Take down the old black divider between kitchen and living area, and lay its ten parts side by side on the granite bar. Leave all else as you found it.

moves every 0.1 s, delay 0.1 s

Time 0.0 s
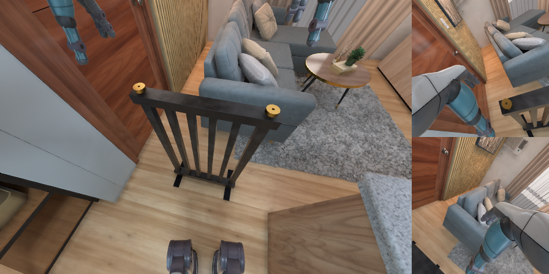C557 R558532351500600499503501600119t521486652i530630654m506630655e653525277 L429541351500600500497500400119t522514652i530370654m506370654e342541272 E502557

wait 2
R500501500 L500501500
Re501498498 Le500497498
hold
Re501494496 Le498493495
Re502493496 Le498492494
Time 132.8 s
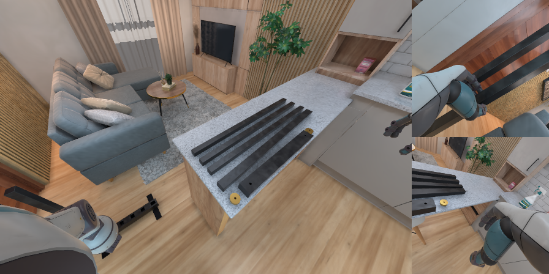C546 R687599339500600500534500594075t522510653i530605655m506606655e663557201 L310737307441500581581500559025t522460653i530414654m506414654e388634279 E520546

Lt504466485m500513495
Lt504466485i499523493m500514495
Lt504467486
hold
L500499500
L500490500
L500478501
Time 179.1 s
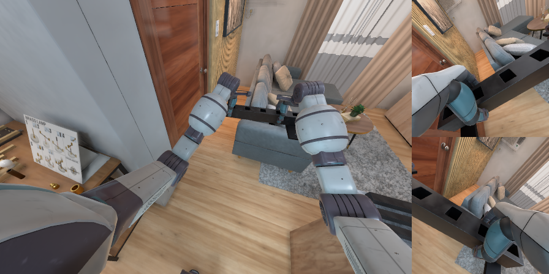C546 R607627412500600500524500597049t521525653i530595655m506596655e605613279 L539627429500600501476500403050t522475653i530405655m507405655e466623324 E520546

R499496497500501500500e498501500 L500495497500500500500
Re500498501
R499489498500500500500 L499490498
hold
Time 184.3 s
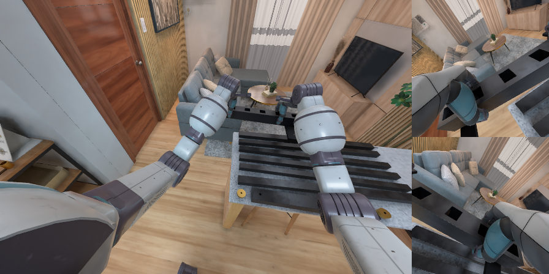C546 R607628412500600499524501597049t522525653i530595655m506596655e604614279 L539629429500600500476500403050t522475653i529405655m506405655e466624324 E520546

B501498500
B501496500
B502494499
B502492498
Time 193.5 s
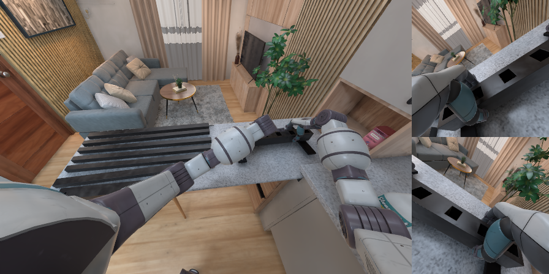C546 R637660403500600499487501599049t522525653i530595655m506596655e615614269 L567660395499600500513500401050t521475653i530405655m507405655e471631315 E520546

R499501498 L499502498e498501498
Le499500500
hold
hold
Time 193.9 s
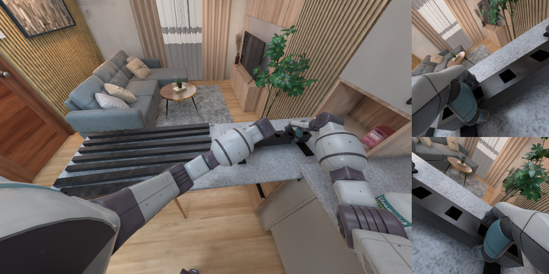C546 R637662404500600500487500599049t522525653i530595655m506596655e614615269 L567662395499600501513501401050t521475653i529405655m507405655e471632315 E520546

R499500498t502530492i500480496m500489497 L499502498t502470492i500520496m500511497
Rt501510498i500493499m500496499 Lt500490498i500507499m500504499
Rt500499500i500501500m500501500 Lt500501500i500499500m500499500
hold
Lt500501500
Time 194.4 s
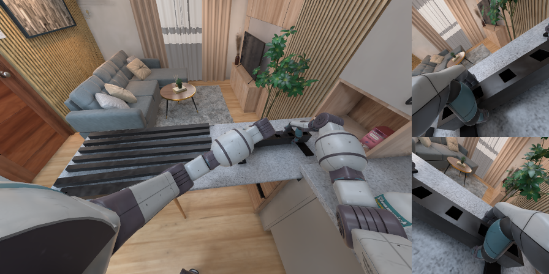C546 R637662404500600500488500599053t521523653i530597655m505598655e614615270 L568662396500600501513501401054t521476653i530403655m507402655e471632316 E520546

Rt501499500i500501500m500501500 Lt500501500i500501500m501500500
Rt501497500i500502500m500502500 Lt500503500i500498500m500498500
Rt500492500i500506500m500506500 Lt500509500i500494500m500494500
Rt500489500i500509500m500510500 Lt500511500i500491500m499490500
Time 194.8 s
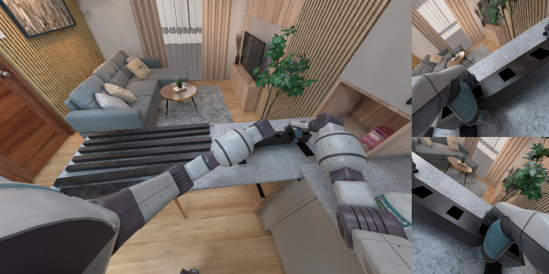C546 R637663404500600500487500599059t522521653i530600655m505600655e614615270 L568663395500600500513500401059t521479653i530400655m507400655e471632315 E520546

Rt499492500i500508500 Lt500508500m499492500
Rt500496500i500503500m500502500 Lt500503500i500498500m499498500
R500497501i500498500m500497500 Li500502500m499503500
Rt500501500i500496500m500496500 Li500504500m500504500
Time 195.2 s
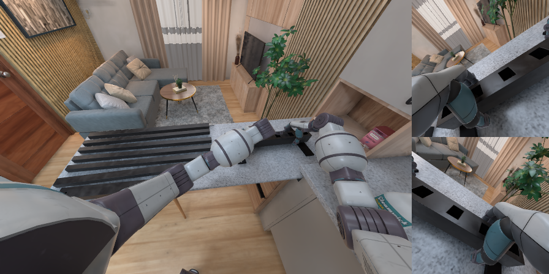C546 R637662404500600500487500599074t522513653i530607655m505607655e614615270 L568663395500600500513500401073t521487653i530394655m506393655e471632315 E520546

Rt500501500i500496500m500496500 Lm500504500
hold
hold
R500496500 L500496500
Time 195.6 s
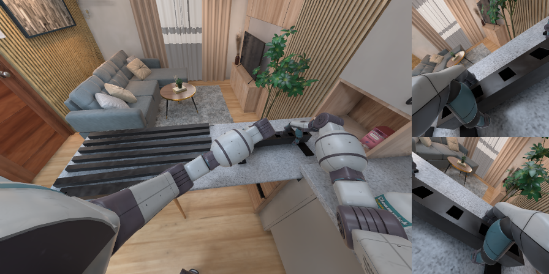C546 R637662404500600500487500599069t522514653i530603655m505603655e615615270 L568663395500600500513500401069t521487653i530397655m506398655e471632315 E520546

R500487500 L500487500
R500475500 L500475500
R500462501 L500463500
R499456499 L499457499e503487512
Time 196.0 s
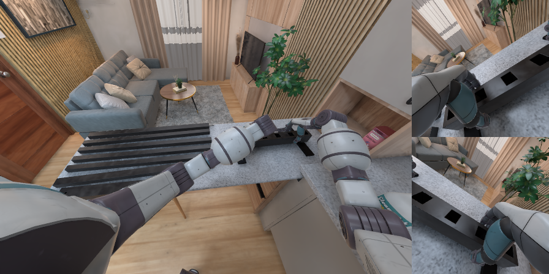C546 R637653404500600500487500599068t522514653i530603655m505603655e616613270 L567654395500600500513500401069t521487653i530397655m506398655e472630317 E520546

R497453493503500499500 L497453493503500499500e498490511
R494452485507500497500 L494452486506500498500e492497506
R491457476510500496500 L491456476510500496500e487505500
R490458472511500496500 L490458473512500496500e484506498
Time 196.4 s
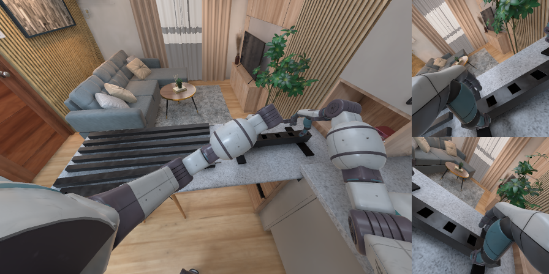C546 R635637400503600507488494599068t522514653i530603655m505603655e620613265 L566637391502600506513506401069t521487653i530397655m506398655e470628319 E520546

R492466476510500497500 L491468476510500497500e487504498
R493478484507499498500 L494479484506500498500
R497491494 L497491494
L500497499501500500500
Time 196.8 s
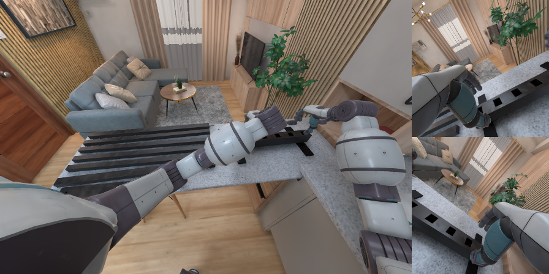C546 R632625392508598519487482597068t522514653i530603655m505603655e623619254 L563625384507598519514518403069t521487653i530397655m506398655e465630319 E520546

R501500501
R500500500500500500500
hold
hold
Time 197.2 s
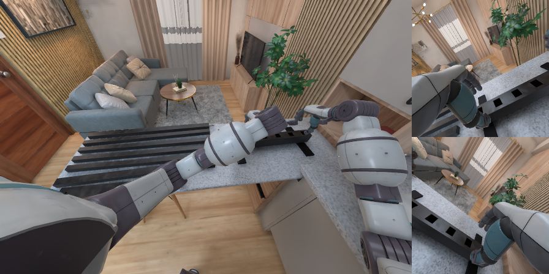C546 R633624392507598519487482597068t522514653i530603655m505603655e623619253 L563625383507598520514519403069t521487653i530397655m506398655e464630319 E520546

R500499500
L500500500
R500499500 L499499500
hold
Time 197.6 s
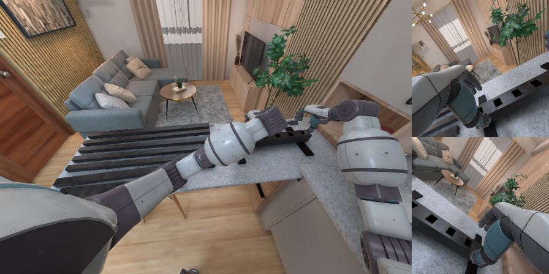C546 R632624392507598519487482597068t522514653i530603655m505603655e623619253 L563625383507598520514519403069t521487653i530397655m506398655e464630319 E520546

hold
hold
hold
hold
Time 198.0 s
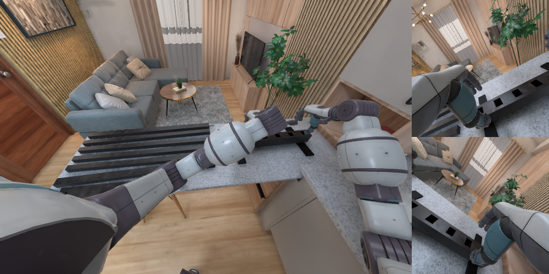C546 R632624392507598519487482597068t522514653i530603655m505603655e624619253 L563624383507598520514519403069t521487653i530397655m506398655e464630319 E520546

hold
hold
hold
hold
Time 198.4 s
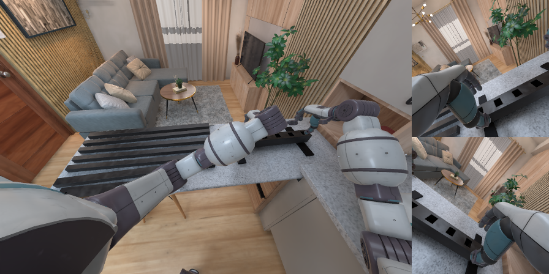C546 R632624392507598519487482597068t522514653i530603655m505603655e624619253 L563624383507598520514519403069t521487653i530397655m506398655e464630319 E520546

done
